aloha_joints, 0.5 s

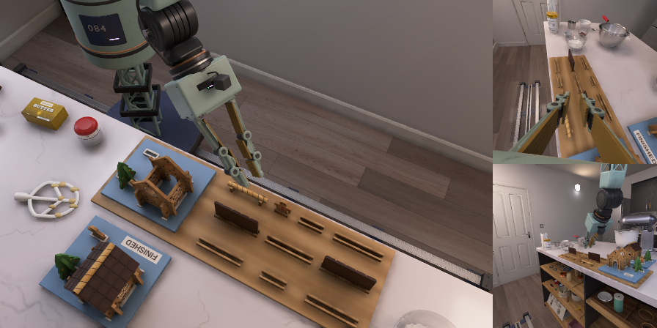R joints -28 41 122 -15 -26 5, 779 444 152, 54 42 -73, 63 -78 2, 26. Torso joints 258. Base. Camera 1246 427 892, -55 2 -84, 4 100 0
[-0.491, 0.719, 2.125, -0.259, -0.458, 0.086, 0.15, 0.258, 0.000, 0.000, 0.000]

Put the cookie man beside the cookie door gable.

[-0.459, 0.821, 1.944, -0.900, -0.461, 0.433, 0.15, 0.258, 0.000, 0.000, 0.000]
